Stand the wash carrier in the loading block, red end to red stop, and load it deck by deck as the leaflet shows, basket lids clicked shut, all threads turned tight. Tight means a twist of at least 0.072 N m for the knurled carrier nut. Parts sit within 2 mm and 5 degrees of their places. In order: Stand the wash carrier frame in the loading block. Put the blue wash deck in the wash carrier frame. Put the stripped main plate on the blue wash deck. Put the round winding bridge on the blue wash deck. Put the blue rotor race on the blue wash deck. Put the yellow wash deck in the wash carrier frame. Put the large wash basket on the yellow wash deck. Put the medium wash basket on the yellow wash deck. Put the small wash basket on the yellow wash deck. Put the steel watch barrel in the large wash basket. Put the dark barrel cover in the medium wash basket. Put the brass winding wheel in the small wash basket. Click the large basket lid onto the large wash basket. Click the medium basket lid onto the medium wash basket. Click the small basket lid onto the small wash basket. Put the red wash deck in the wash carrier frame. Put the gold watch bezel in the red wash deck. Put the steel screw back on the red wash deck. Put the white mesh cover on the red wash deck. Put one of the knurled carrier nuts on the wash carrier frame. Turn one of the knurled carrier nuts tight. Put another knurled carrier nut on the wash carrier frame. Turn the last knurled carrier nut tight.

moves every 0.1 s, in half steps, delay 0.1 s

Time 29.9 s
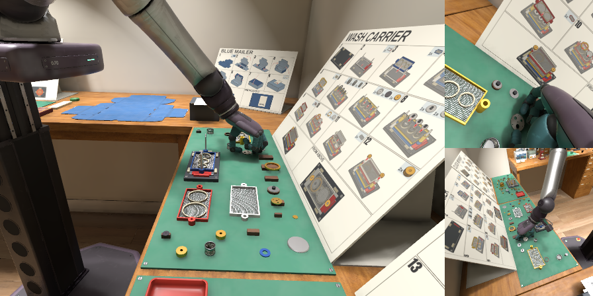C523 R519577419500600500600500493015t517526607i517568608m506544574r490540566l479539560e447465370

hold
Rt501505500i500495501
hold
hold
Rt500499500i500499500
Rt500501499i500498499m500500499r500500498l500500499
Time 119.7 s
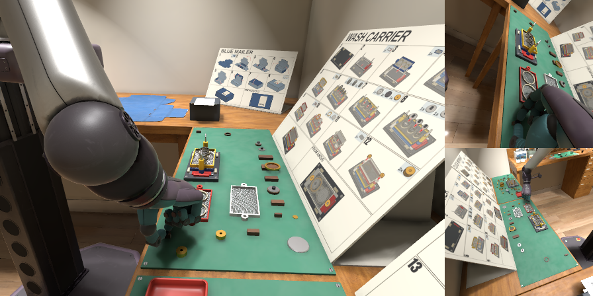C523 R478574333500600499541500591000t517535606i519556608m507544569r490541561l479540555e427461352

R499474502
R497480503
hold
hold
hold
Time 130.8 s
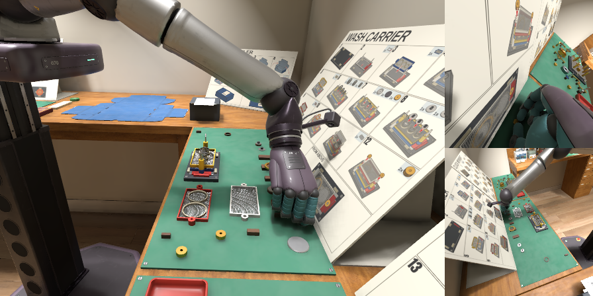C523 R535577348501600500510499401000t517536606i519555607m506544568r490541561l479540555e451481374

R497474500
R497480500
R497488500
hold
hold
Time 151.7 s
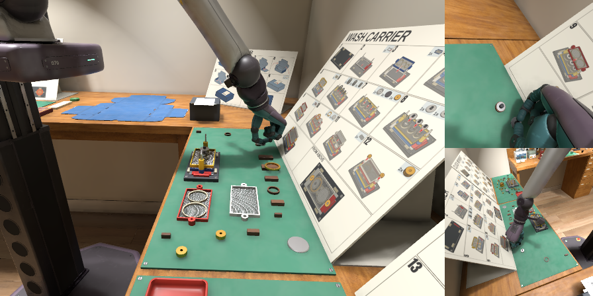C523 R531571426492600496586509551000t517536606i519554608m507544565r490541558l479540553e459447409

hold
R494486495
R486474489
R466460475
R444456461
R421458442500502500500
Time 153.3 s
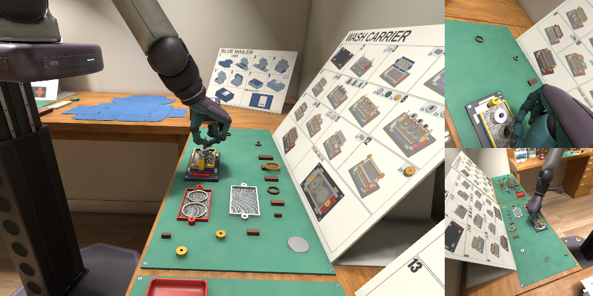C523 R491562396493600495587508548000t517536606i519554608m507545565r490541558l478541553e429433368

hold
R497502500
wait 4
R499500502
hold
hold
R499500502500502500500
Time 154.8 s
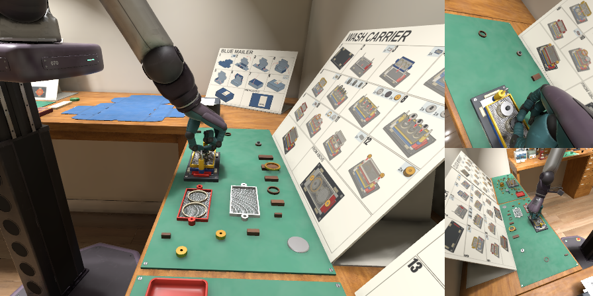C523 R489565396492600496587509548000t517536606i519554608m507545565r490541558l478541553e428436365

R498506499
R497506500
R497508500
R497510500
R497512500
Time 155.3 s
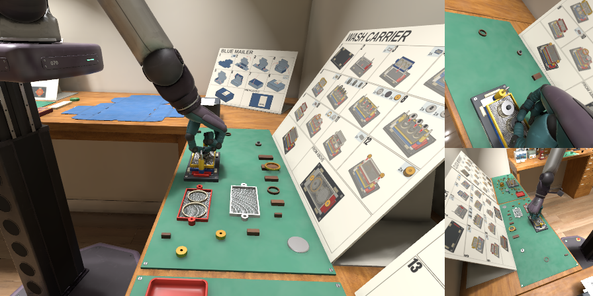C523 R490566395493600496587509548000t517536606i519554607m507545565r490541558l478541553e428437364

R497512500
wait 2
R497506500
R497502500
R497500500
R497498500t501503500i500497499r500501500
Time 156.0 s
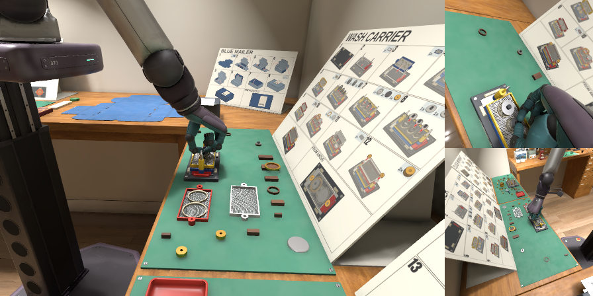C523 R490567395493600496587509548000t517536605i519554607m507545565r490541558l478541553e429438364

Rt500501500i500499500
Rt500499500i500501500r500499500
Rt500496500i500503499r500499500
Rt500496501
Rt500497500
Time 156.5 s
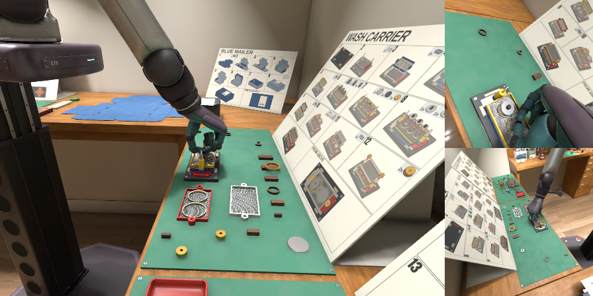C523 R490567395492600496587509548000t517535606i519555607m507545565r490541558l478541553e428437364

R497498500t500501500i499504501m500499504r500500502l500499502
Rt500501500m500500506l500499504
Rm500500506r500499506l500499503
Rm499500505
Ri500501500m499500502r500500504l500500502
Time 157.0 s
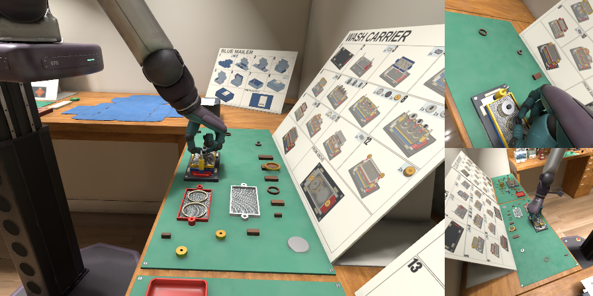C523 R489567395493600496587509548003t517533606i518560608m507544570r490541561l478540556e428437364

Rm500500501r500500502
Rm500500501
R499498502l501500501
R499494502
R499490502
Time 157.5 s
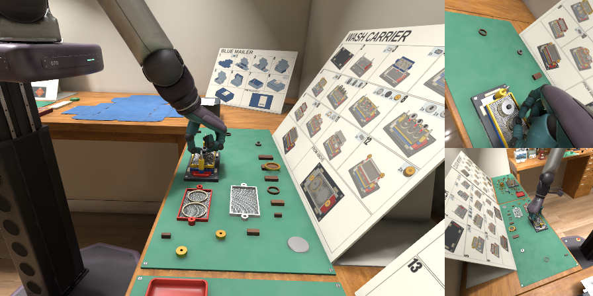C523 R489566395493600496587509548004t517533606i518561607m506544573r490540565l478540558e428437364

R497486500l500499501
R497486500m500500501r500500501
hold
hold
Rl501500501
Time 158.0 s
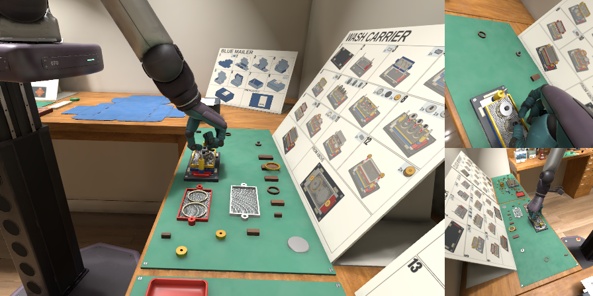C523 R489564395493600495587509548004t517533606i518561608m506544573r490540566l478539559e428435365

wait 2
R502490504
R510482510
R524478527500502500500
R542482544
R560488563
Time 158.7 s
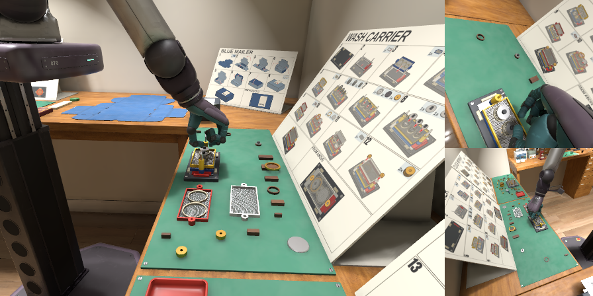C523 R491562397493600496588509547004t517533606i518561608m506544574r490540566l479539560e429433368

R575494576500502500500
R584498588
R588502591500504500500
R590508593
R590514593500504500500
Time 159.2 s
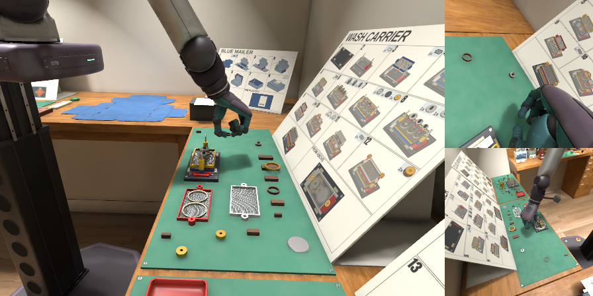C523 R507561412492600496588509546004t517533606i518561608m506544574r490540566l479539560e443432387

R585522589e562538624
R579528584e554546618
R567536569500502497500e545552595
R553538555e536554570
R532538533e526548538
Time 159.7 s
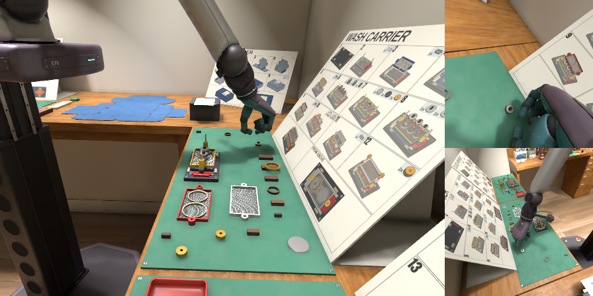C523 R525566431491600496589510544004t517533606i518561608m506544574r490540566l479539560e456440412

R515532517e517538514
R505522504500502500500e510524500
Re505514497
hold
hold
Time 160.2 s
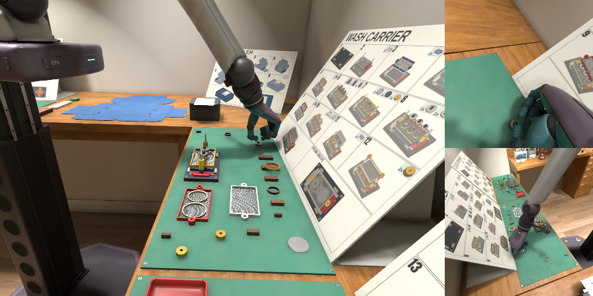C523 R530573435491600496590509543004t517533606i518561608m506544574r490540566l479539560e460447417

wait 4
R497496497
hold
hold
hold
R498502499
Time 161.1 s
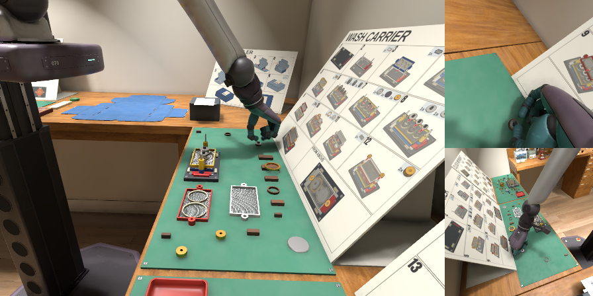C523 R530573435491600496590509543004t517533606i518561608m506544574r490540566l479539560e460447416

R497506497
R497510497500498497500
R497510497
hold
hold
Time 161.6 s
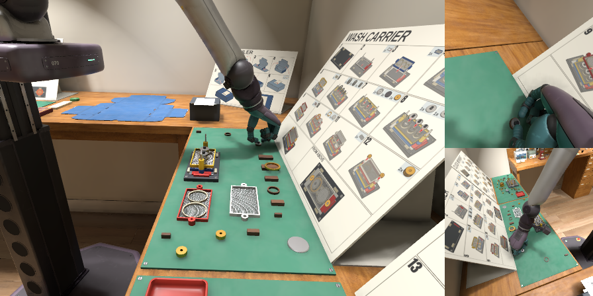C523 R530574435492600496589509544004t517533606i518561608m506544574r490540566l479539560e460448414

hold
hold
Rt500505500i500495500
hold
hold
Rt501497500i501495500
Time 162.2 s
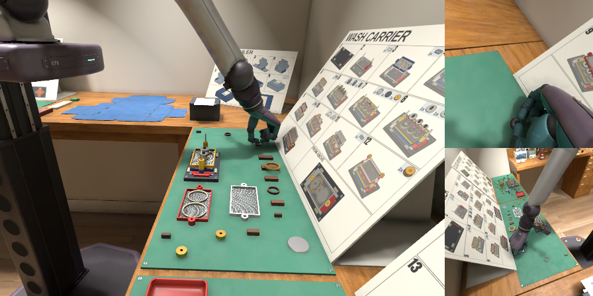C523 R530575435493600496589508544000t517536607i518557608m506544574r490540566l479539560e460448414

Ri501495500
hold
Rt500501499i500499499
Rt500505498i500498498m500500497r500500497l500500498
hold
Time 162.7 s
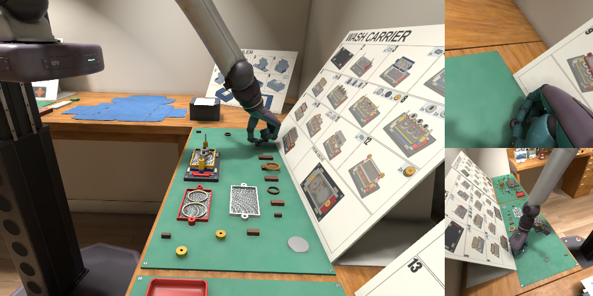C523 R530575435493600496589508544000t518534606i519553608m506544574r490540566l479539560e460448414

Rm500500497r500500497l501500497
Ri500497498m500500497r500500497l501500497
Rm500500497r500500497
R497494497i501496498m500500497r500500497l500500498
R497488497m500500497r500501498l500501498
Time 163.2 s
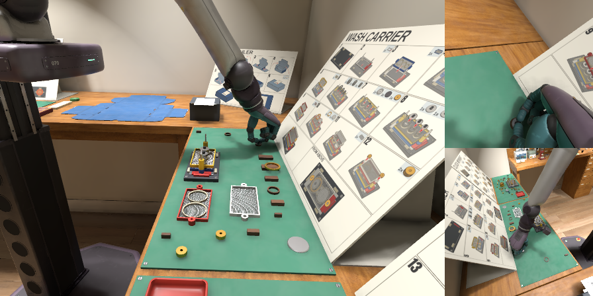C523 R530575435493600496589508544000t518535606i519554608m506544569r490540561l479539555e460448414

R498480499m500500497r500501498
R498474499
R497476500r499501498l500501499
Rt500504499l500501499
hold
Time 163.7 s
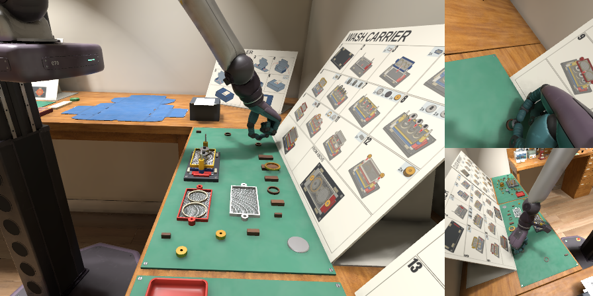C523 R530571435493600496589508544000t518535606i519554608m506544565r490541558l479540553e459446415

hold
hold
R495486493
R489474488m500501499r500501499
R474462469
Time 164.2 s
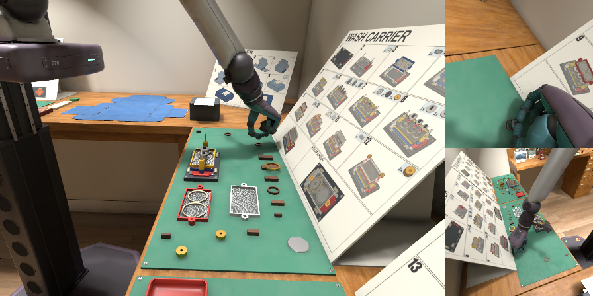C523 R530570435493600496589508544000t517536606i519554608m506544565r490541558l478541553e459445415

R458456451e471452459
R438458427
R424462413
R412472402502502501500
R408478398
